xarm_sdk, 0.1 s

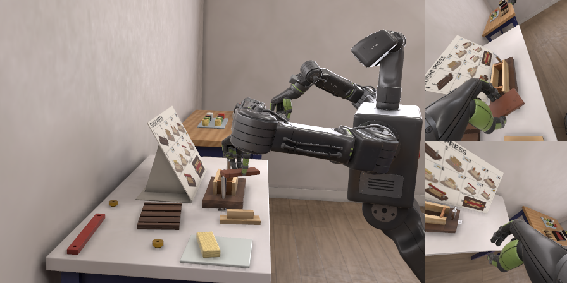R 400 -339 234, 1 3 -100, 97 -26 0, 22, tips 15 28 124, 24 65 126, 7 65 125, -10 40 66, -22 39 60. L 430 43 143, -1 0 -100, -65 76 1, 39, tips 15 -18 125, 23 -73 125, 6 -73 125, -10 -42 58, -22 -42 52. Base. Camera 3 1406 528, 35 -91 -21, -93 -36 2
right.set_servo_cartesian([400.5, -338.8, 233.6, -179.9, -1.8, 75.2])
right.set_gripper_position(196)
right.move_thumb(15.1, 28.0, 124.2)
right.move_index(23.7, 65.1, 125.7)
right.move_middle(6.6, 65.3, 124.9)
right.move_ring(-10.1, 40.1, 65.7)
right.move_little(-21.7, 38.8, 59.8)
left.set_servo_cartesian([430.2, 43.3, 143.5, 179.7, -0.3, -139.6])
left.set_gripper_position(348)
left.move_thumb(14.7, -18.5, 124.5)
left.move_index(23.4, -72.8, 125.3)
left.move_middle(6.2, -72.8, 125.4)
left.move_ring(-10.5, -42.1, 57.8)
left.move_little(-21.7, -41.6, 52.0)
base.move(0.0, 0.0, 0.0)

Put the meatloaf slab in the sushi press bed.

right.set_servo_cartesian([400.5, -339.2, 233.5, -180.0, -1.9, 75.2])
right.set_gripper_position(195)
right.move_thumb(14.8, 27.9, 124.2)
right.move_middle(6.5, 65.6, 124.9)
right.move_ring(-10.1, 40.1, 65.6)
right.move_little(-21.5, 38.7, 59.9)
left.set_servo_cartesian([444.7, 12.3, 154.4, 179.6, -0.3, -124.6])
left.set_gripper_position(219)
left.move_thumb(15.8, -25.1, 123.9)
left.move_index(22.9, -68.3, 124.6)
left.move_middle(6.1, -69.9, 124.6)
left.move_ring(-10.6, -42.3, 57.7)
left.move_little(-21.4, -41.7, 51.9)
base.move(0.1, 0.1, 0.0)
